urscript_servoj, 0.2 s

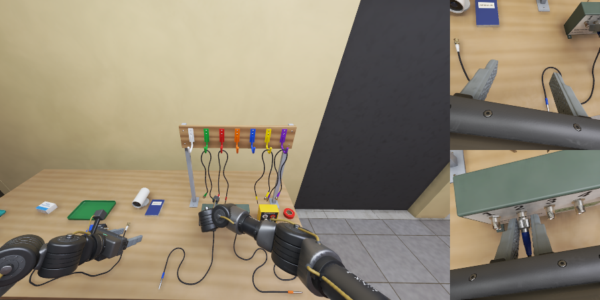R joints 55 -8 -77 50 -33 -59 -76, 654 51 73, 59 -4 -81, -1 -100 4, 18. L joints 7 56 -11 126 -57 -38 -93, 492 348 209, 67 -23 -71, -33 -95 0, 75. Torso joints 868. Base. Head 0 31. Camera 140 0 787, 85 0 -52, 0 -100 0
servoj([0.9538, -0.1359, -1.3455, 0.8646, -0.5697, -1.0368, -1.3261]) # right
rq_move(213) # right
servoj([0.1279, 0.9706, -0.1880, 2.1944, -0.9929, -0.6665, -1.6305]) # left
rq_move(82) # left
set_torso([0.868])
set_base([0.000, 0.000, 0.0000])
set_head([-0.0008, 0.5487])

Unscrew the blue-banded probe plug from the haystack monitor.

servoj([0.9470, -0.1087, -1.3336, 0.9062, -0.5650, -1.0183, -1.3114]) # right
servoj([0.1299, 0.9699, -0.1896, 2.1945, -0.9945, -0.6679, -1.6293]) # left
set_base([0.000, 0.000, 0.0002])
set_head([-0.0036, 0.5510])
